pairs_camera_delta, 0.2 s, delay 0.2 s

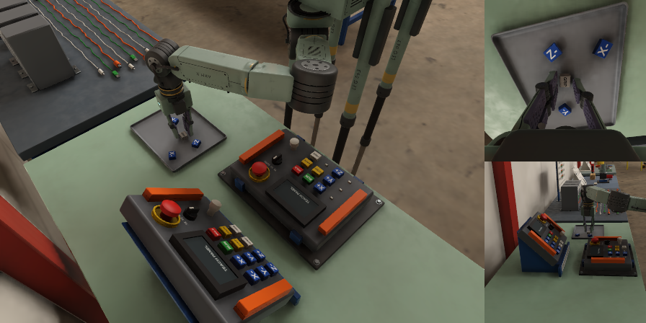R -181 -95 967, 3 64 77, -87 40 -30, 27. Base. Camera 716, -3 -63 -77

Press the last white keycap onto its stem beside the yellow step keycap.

position x=+0 y=+6 z=+8 rotation rx=+0.0 ry=-0.3 rz=-0.4 grip=-27 | base forward=+0 left=+0 turn_left=+0.0
